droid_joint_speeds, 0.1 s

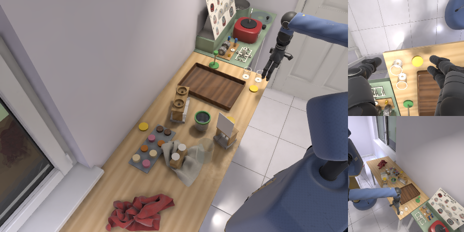R joints 111 70 -122 85 -78 9 -2, 711 -716 150, 0 1 -100, -27 96 1, 122, tips 0 -74 176, 15 70 178, -15 70 178. Torso joints 788. Base. Camera 27 481 1294, 51 -34 -79, -56 -83 0

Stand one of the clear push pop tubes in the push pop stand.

[-0.07, -0.08, 0.01, -0.13, 0.04, 0.04, -0.04, 0.31, 0.000, 0.027, -0.001, 0.000, -0.047, -0.002, 0.000, -0.047, -0.002, 0.000, 0.000, 0.000, 0.00]
